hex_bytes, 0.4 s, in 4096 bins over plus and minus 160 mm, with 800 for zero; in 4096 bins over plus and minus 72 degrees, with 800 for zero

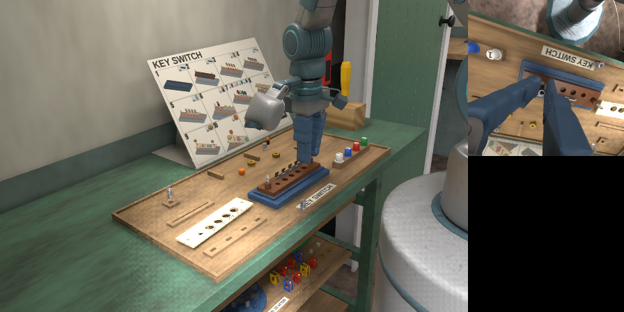R 136 371 828, -1 100 -1, -68 -1 -73, 11. Camera 442, -2 40 92, 100 6 0

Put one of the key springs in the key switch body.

80580581A80D7FE807E93
